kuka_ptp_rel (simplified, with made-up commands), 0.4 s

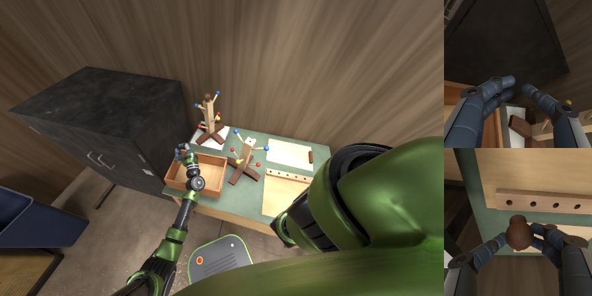R joints 76 5 102 -10 -63 -131, 238 -724 122, 38 -18 -91, 42 91 0, 30, tips 0 -22 144, 12 26 146, -12 24 146. L joints -35 3 88 -123 -31 -105, 639 16 227, 93 31 -21, 36 -59 72, 10, tips 0 14 145, 12 -13 147, -12 -14 147. Torso joints 665. Camera 101 -29 882, 56 -21 -80, -36 -93 0

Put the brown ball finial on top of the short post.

R: PTP_REL {A1 -6.35, A2 -1.19, A3 10.72, A4 5.92, A5 -8.95, A6 -7.41}
R: GRIP(15.2)
L: PTP_REL {A1 -0.03, A2 0.01, A3 0.00, A4 0.03, A5 -0.02, A6 -0.05}
L: GRIP(10.7)
